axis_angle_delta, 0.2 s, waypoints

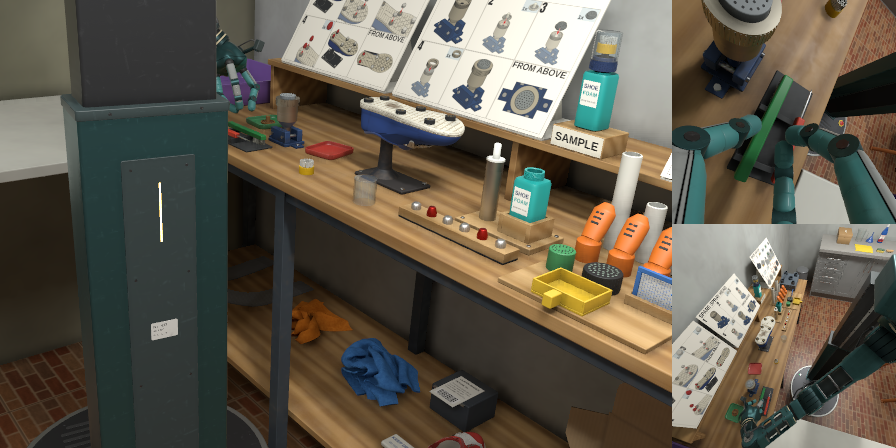R 374 -366 83, -59 -2 -80, -17 98 11, 20, tips 0 -33 153, 9 5 152, -9 5 153. Base. Camera -1240 322 504, 79 -48 -38, -50 -87 6

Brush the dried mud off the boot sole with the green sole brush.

position: 0.0 0.0 -0.2; rotation: 0.01 -1.00 0.04 0.5; gripper: 1.9; thumb: 0.0 0.0 0.0; index: 0.0 0.0 0.0; middle: 0.0 0.0 0.0
base: 0.0 0.0 0.0
